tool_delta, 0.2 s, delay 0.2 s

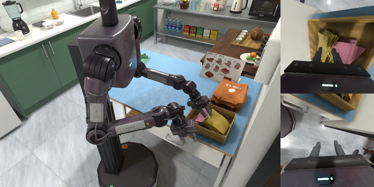R 200 802 591, 39 91 -9, 89 -40 -21, 46. L 362 856 809, 54 74 -40, -60 67 44, 34. Base. Camera 1739, -4 63 77, 100 6 0

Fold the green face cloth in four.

R500500500500500500500 L500499457 B500500500
